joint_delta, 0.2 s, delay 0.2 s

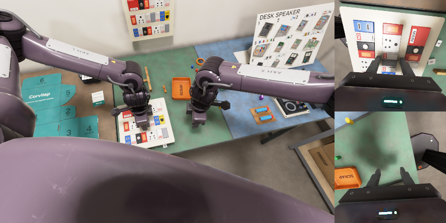R joints 82 12 -109 90 -70 -8 63, 420 -6 90, 0 0 -100, -97 -26 0, 56. L joints 85 49 -122 115 -58 -17 92, 357 205 62, 0 0 -100, 87 50 0, 56. Torso joints 842. Base. Camera 117 21 713, 44 14 -89, 30 -95 0

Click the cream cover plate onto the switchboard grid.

R500499500498500501499500 L491497498490509498493500 B500500500
